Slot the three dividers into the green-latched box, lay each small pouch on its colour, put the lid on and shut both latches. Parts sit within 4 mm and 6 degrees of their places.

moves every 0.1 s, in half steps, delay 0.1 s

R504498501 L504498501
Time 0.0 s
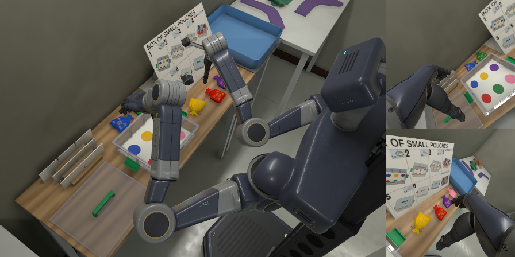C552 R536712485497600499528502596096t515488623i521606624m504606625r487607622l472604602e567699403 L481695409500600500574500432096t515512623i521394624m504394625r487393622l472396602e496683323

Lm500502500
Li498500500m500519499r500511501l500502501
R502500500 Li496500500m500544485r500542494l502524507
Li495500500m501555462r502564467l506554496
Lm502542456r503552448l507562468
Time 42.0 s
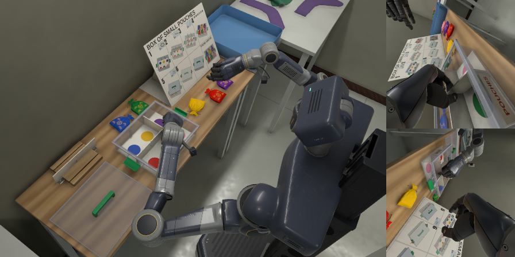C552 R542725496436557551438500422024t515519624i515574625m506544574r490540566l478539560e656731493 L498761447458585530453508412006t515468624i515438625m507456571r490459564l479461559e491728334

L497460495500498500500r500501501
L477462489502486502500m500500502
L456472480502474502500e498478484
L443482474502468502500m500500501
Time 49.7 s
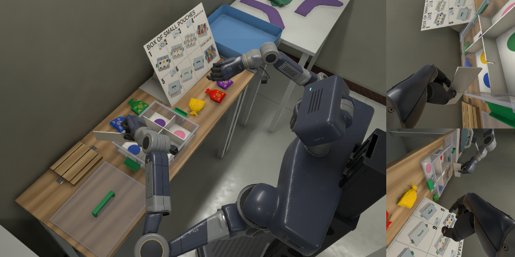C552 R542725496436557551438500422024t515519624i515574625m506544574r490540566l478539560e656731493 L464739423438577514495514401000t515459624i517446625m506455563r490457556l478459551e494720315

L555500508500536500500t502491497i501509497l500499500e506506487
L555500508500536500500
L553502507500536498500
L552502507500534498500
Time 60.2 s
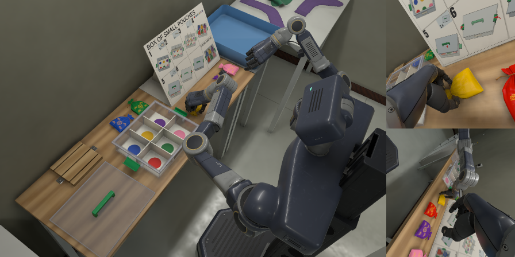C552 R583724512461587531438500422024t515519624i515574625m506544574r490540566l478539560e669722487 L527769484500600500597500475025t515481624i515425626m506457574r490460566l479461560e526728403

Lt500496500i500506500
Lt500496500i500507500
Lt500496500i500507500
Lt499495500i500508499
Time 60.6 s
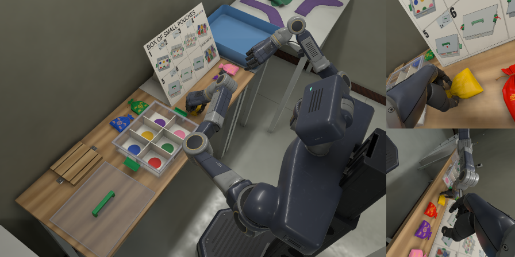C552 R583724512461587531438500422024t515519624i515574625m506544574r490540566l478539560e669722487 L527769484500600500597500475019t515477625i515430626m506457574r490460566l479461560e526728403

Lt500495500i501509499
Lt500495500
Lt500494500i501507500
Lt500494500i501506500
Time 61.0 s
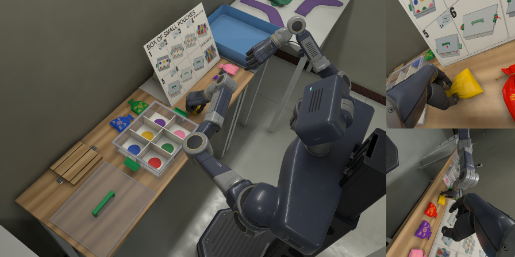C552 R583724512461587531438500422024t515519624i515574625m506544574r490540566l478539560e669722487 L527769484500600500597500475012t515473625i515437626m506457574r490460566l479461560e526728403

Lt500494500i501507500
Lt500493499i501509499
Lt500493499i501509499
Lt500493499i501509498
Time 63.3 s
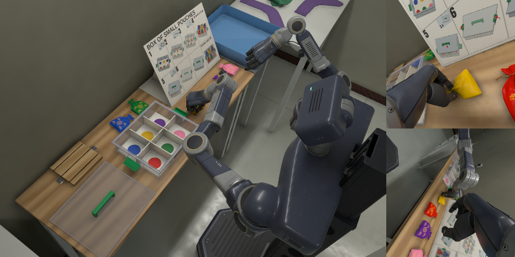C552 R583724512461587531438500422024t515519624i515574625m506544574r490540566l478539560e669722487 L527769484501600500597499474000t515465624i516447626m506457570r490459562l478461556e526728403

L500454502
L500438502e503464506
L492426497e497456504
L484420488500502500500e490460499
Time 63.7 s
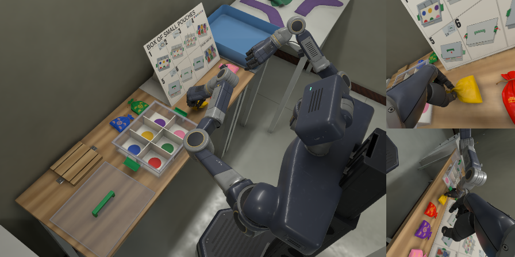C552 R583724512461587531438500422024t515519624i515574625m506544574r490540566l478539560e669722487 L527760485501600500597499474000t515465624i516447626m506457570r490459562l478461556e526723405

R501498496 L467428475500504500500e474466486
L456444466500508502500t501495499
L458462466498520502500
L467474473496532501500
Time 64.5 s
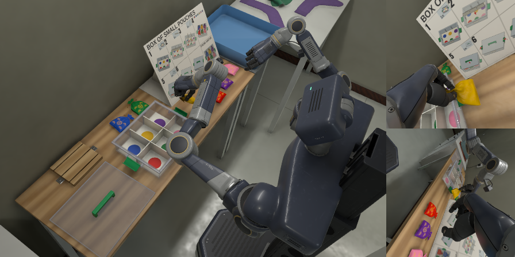C552 R583724512461587531438500422024t515519624i515574625m506544574r490540566l478539560e669722486 L513741476497600497585501448000t515464625i516447626m506457570r490459562l478461556e511715393

L471484474497538504500e465498459
L471484474497538504500e466496455
L469484474497536504500
L469484476497536504500
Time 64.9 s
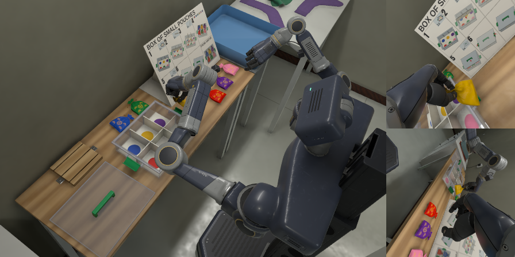C552 R583724512461587531438500422024t515519624i515574625m506544574r490540566l478539560e669722487 L507737471493600496567501426000t515464625i516447626m506457570r490459562l478461556e503715384

L469486476499536506500
L471486474499538506500
L470488472499538504500
L469488474499536504500
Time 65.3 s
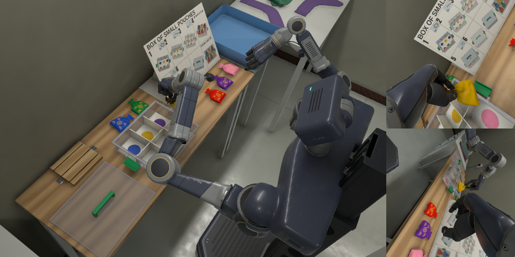C552 R583724512461587531438500422024t515519624i515574625m506544574r490540566l478539560e669722486 L500734466488599497544502410000t515464625i516447626m506457570r490459562l478461556e498717375

L469488474499536506500
L469488474501536506500
L468488471501536504500e488504468
L468488471501538504500e490504470
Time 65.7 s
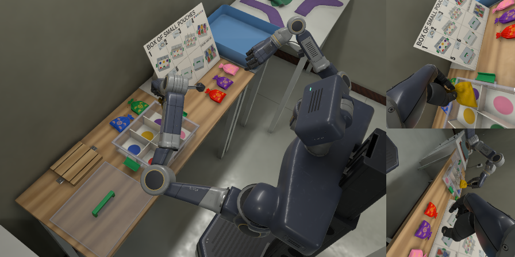C552 R583724512461587531438500422024t515519624i515574625m506544574r490540566l478539560e669722486 L493732461484599500518503402000t515464625i516447626m506457570r490459562l478461556e495719367

L470488472501538506500e493506477
L469490474501536506500e495506479
L467490473501536504500
L468492471503538505500
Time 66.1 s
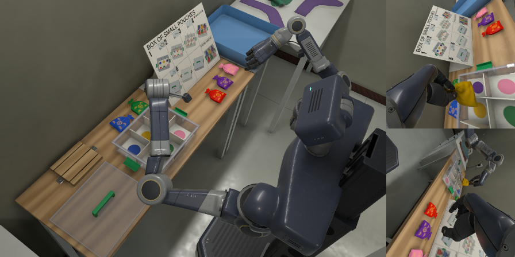C552 R583724512461587531438500422024t515519624i515574625m506544574r490540566l478539560e669722486 L485730456480598506490504401000t515464625i516447626m506457570r490459562l478461556e493720361

L468492471503538505500
L468496471503536505500
L475508476501530504500
L482526481501522504500
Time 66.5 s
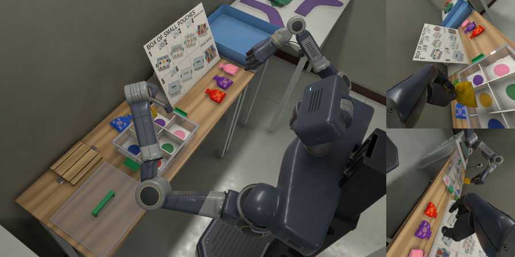C552 R583724512461587531438500422024t515519624i515574625m506544574r490540566l478539560e669722486 L478728450480597514462506408000t515464625i516447626m506457570r490459562l478461556e492721358

L489536488502512502500
L497538494
L500524498
hold
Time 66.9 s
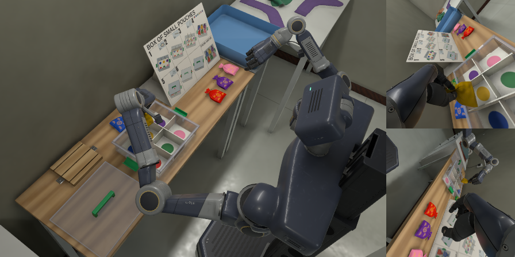C552 R583724512461587531438500422024t515519624i515574625m506544574r490540566l478539560e669722486 L475735448480597517453506412000t515464625i516447626m506457570r490459562l478461556e492726356

L502500498
hold
hold
hold
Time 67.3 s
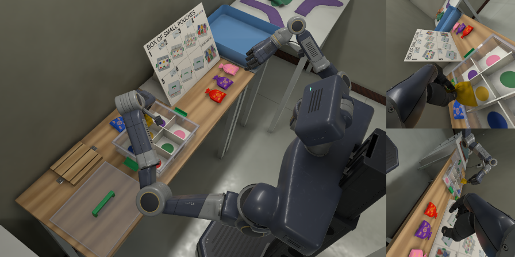C552 R583724512461587531438500422024t515519624i515574625m506544574r490540566l478539560e669722486 L475737448480597517453506412000t515464625i516447626m506457570r490459562l478461556e493727356

hold
hold
hold
hold
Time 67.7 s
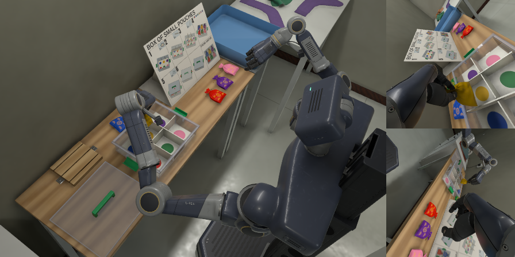C552 R583724512461587531438500422024t515519624i515574625m506544574r490540566l478539560e669722486 L475737448480597517453506412000t515464625i516447626m506457570r490459562l478461556e493727356

hold
hold
hold
hold
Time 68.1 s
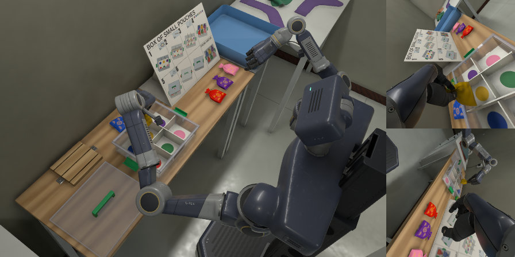C552 R583724512461587531438500422024t515519624i515574625m506544574r490540566l478539560e669722486 L475737448480597517453506412000t515464625i516447626m506457570r490459562l478461556e493727356

hold
hold
hold
hold
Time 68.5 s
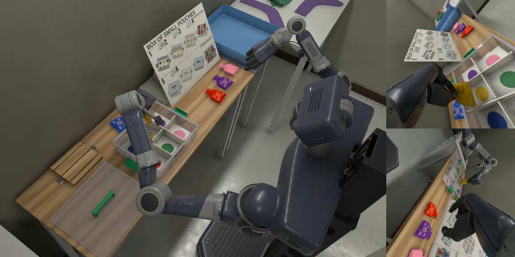C552 R583724512461587531438500422024t515519624i515574625m506544574r490540566l478539560e669722486 L475737448480597517453506412000t515464625i516447626m506457570r490459562l478461556e493727356

hold
hold
hold
hold
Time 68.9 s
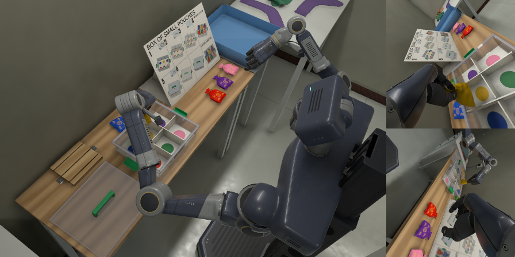C552 R583724512461587531438500422024t515519624i515574625m506544574r490540566l478539560e669722486 L475737448480597517453506412000t515464625i516447626m506457570r490459562l478461556e493727356

hold
hold
hold
hold
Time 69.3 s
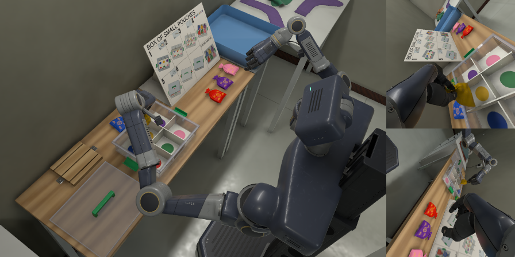C552 R583724512461587531438500422024t515519624i515574625m506544574r490540566l478539560e669722486 L475737448480597517453506412000t515464625i516447626m506457570r490459562l478461556e493727356

hold
hold
hold
L515508492e500508488
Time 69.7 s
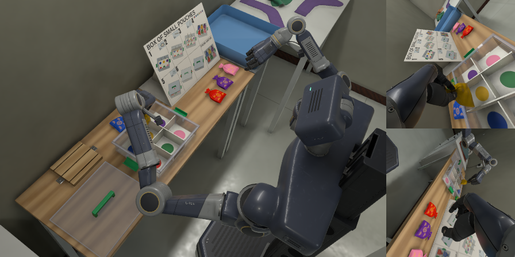C552 R583724512461587531438500422024t515519624i515574625m506544574r490540566l478539560e669722486 L475737448480597517453506412000t515464625i516447626m506457570r490459562l478461556e493727356

L530518486e499516480
L534526485500498500500
L532530484
L526540487
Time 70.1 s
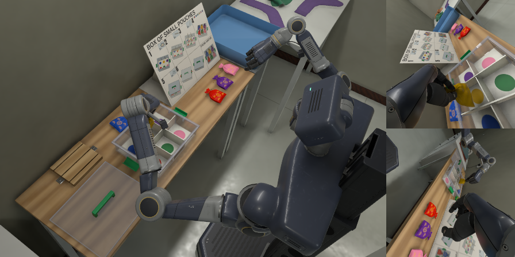C552 R583724512461587531438500422024t515519624i515574625m506544574r490540566l478539560e669722486 L480740447480597517453505412000t515464625i516447626m506457570r490459562l478461556e493730353

L516548490
L511548491
L507542493
L498532498
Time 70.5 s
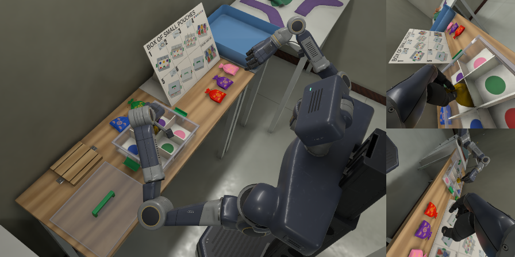C552 R583724512461587531438500422024t515519624i515574625m506544574r490540566l478539560e669722486 L484750445480597517454506412000t515464625i516447626m506457570r490459562l478461556e494738349

L488526502
L477522509
L470520512500502500500
L468520512
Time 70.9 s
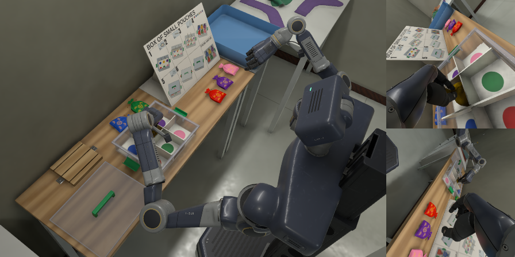C552 R583724512461587531438500422024t515519624i515574625m506544574r490540566l478539560e669722486 L482756446480597516454506412000t515464625i516447626m506457570r490459562l478461556e496741349

L470524510500502500500
L477524507
L483522504502502502500
L492512501t500498499i500501499m500500501r500500501
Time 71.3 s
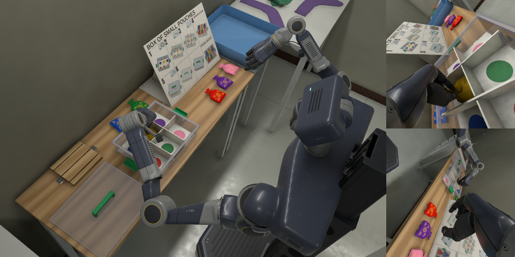C552 R583724512461587531438500422024t515519624i515574625m506544574r490540566l478539560e669722486 L476762448481597516452505412000t515464624i516447626m506457570r490459562l478461556e496741352

Lt500504500i499494500m500500503r500500502l501500502
L500498498t500507500i499487500m500500504
Lt500508500i499488499r500500502l500500502
Lt500505500i499492500m500500502r500500502l500500502
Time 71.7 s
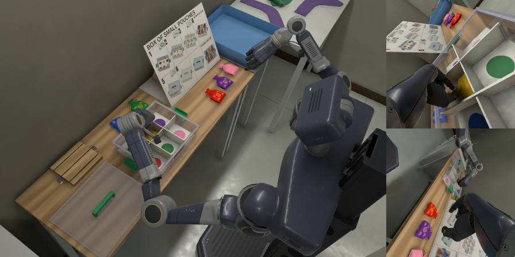C552 R583724512461587531438500422024t515519624i515574625m506544574r490540566l478539560e669722486 L474763449480596517451505413003t515467624i516442626m506457572r490459563l479461558e496742353

Li500498500
Lr500501501
Lr500501501
hold
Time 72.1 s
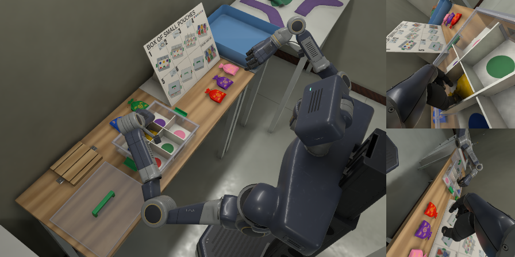C552 R583724512461587531438500422024t515519624i515574625m506544574r490540566l478539560e669722486 L474763449480596517452505413011t515472624i515435626m506457574r490459565l479461559e496742353

hold
R484494498503498505500t500495500i500505500 L500484498t500504500i499496500e494486501
R466492497505498507500 L500468498e490474503
R444502496509496509500 L501454496t500503500
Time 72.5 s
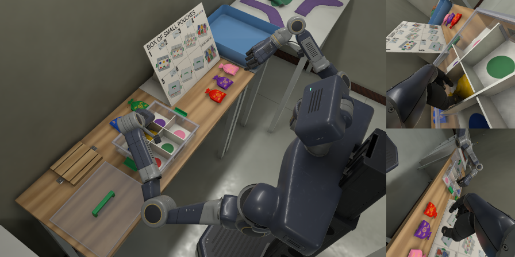C552 R581724512460586532438500421025t515519624i515575626m506544574r490540566l478539560e669722487 L474762449480596517452505413012t515473624i515434626m506457574r490460566l479461560e496741353

R428518496510494514500 L501442492502500502500
R420536497512492516500e466538515 L499428480505500509500
R422548497514492518500e466546510 L495420461506498515500t500503500i500497500
R428560496514494518500e469560502 L493426436507498519500t500505500i500495500
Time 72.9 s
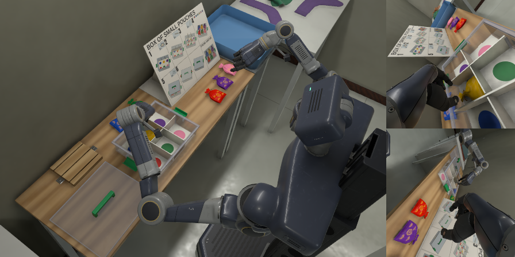C552 R566728512451580536442500419031t515514624i515579625m506544574r490540566l478539560e662726491 L474750448477595519451505413017t515476624i515431626m506457574r490460566l479461560e494735352

R436570495512494518500e475566494 L489438420509498519500
R448580497512492518500e480574483 L484448409509498519500
R460586497512492518500e486580472 L485456403509500519500
R472586496510492517500e491578462 L485464401509500519500
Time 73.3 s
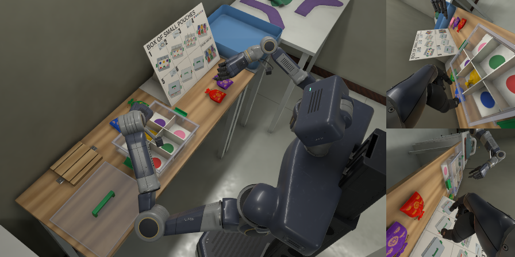C552 R552743512439569539446501416032t515514624i515579625m506544574r490540566l478539560e656740490 L471736432463589524452504412024t515480624i515426626m506457574r490460566l479461560e493734338

R484580498510494516500e496570459 L486470399507498519500
R494562499509496511500e497552463 L484474399507498519500
R500540498505498509500e500534474 L484478399507500519500
R502518498 L484484399507500519500
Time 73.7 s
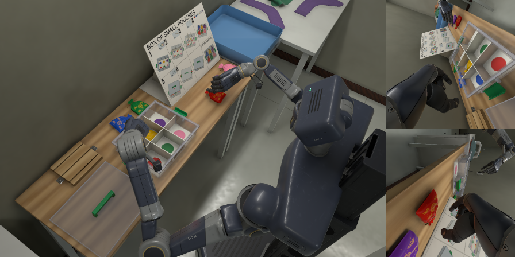C552 R547759512430559541450501413032t515514624i515579625m506544574r490540566l478539560e655755481 L467728410449581530453503412024t515480624i515426626m506457574r490460566l479461560e497738321

R502506498 L484486397509500519500
L482488397509498521500
L482492399507498521500
L483496403507500519500e546528456
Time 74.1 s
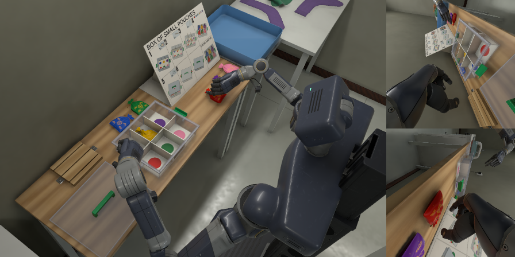C552 R547762512429557541450500413032t515514624i515579625m506544574r490540566l478539560e655757479 L462725388437569535452502412024t515480624i515426626m506457574r490460566l479461560e505746308

L486500411506500515500
L489506432504498513500
L494508457503500508500
L499506480501500504500
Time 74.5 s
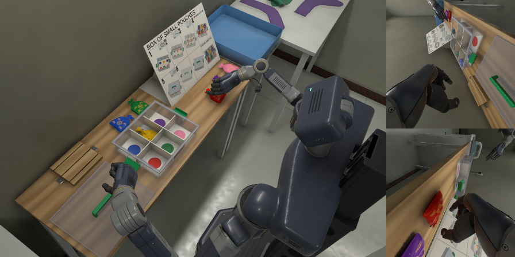C552 R547762512429557541450500413032t515514624i515579625m506544574r490540566l478539560e655757480 L458724370429559538453500412024t515480624i515426626m506457574r490460566l479461560e515752301

hold
hold
hold
hold
hold
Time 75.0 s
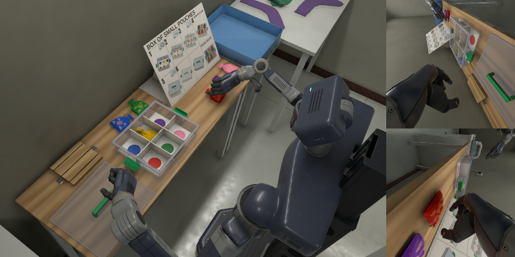C552 R547762512429557541450500413032t515514624i515579625m506544574r490540566l478539560e655757480 L458725367428558539453500412024t515480624i515426626m506457574r490460566l479461560e517754300

R502498500
L502498500
R502500500
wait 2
R504510501
R504522501500502500500
R504526499
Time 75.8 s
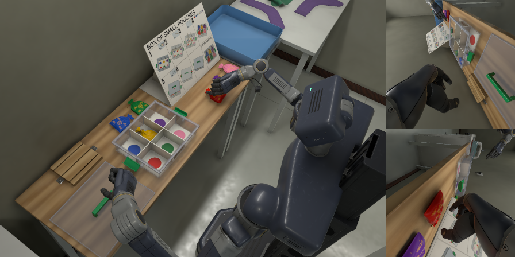C552 R547763513429557541450500413032t515514624i515579625m506544574r490540566l478539560e655758479 L458725367428558539453500412024t515480624i515426626m506457574r490460566l479461560e516754300

R504524499
R502522500
R502520500
R502512498
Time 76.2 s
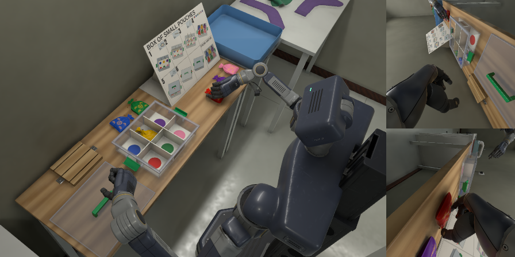C552 R547769513429557542449500414032t515514624i515579625m506544574r490540566l478539560e655761476 L458725367428558539453500412024t515480624i515426626m506457574r490460566l479461560e516754300

hold
hold
Rt500506500i500496500
Ri500495500
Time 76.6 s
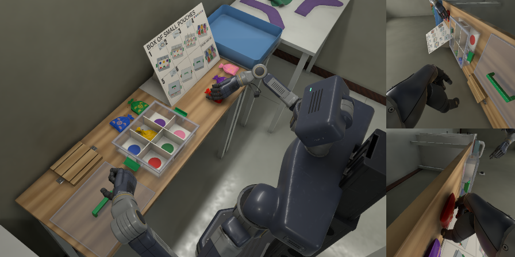C552 R548770513429557542449500414032t515514624i515579625m506544574r490540566l478539560e655762475 L458725367428558539453500412024t515480624i515426626m506457574r490460566l479461560e516754300

Rt500506500i500495500
Rt500505500i500495500
Ri500495500
Rt500504500i500494500
